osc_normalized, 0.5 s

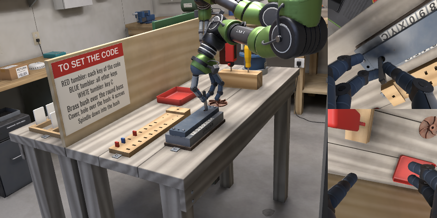R 380 -449 233, 0 0 -100, 5 100 0, 81, tips 0 -50 146, 12 49 146, -12 49 147. L 344 -27 107, 0 0 -100, 85 53 0, 14, tips 0 8 145, 12 -38 146, -12 -9 143. Base. Camera 197 1098 490, 24 -91 -34, -97 -22 -10

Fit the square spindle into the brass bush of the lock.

[0.000, 0.000, 0.000, 0.000, 0.000, 0.000, -0.29, 0.000, 0.000, 0.000, 0.000, 0.000, 0.000, 0.000, 0.000, 0.000, 0.001, 0.003, -0.074, 0.000, 0.000, 0.000, 1.00, 0.000, 0.000, 0.000, 0.000, 0.000, 0.000, 0.000, 0.000, 0.000, 0.000, 0.000, 0.000]
